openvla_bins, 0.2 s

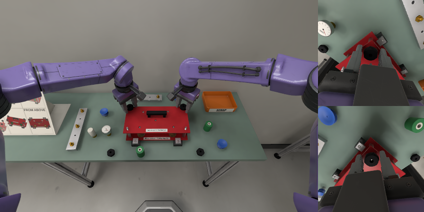R 110 3 667, 0 62 78, 78 49 -39, 41. L -132 4 665, 0 62 79, 75 -52 41, 41. Base. Head 0 52. Camera 637, 0 -62 -78

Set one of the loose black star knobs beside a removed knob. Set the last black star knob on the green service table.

128 128 128 128 182 195 112 128 128 128 128 181 195 111 128 128 128 128 128
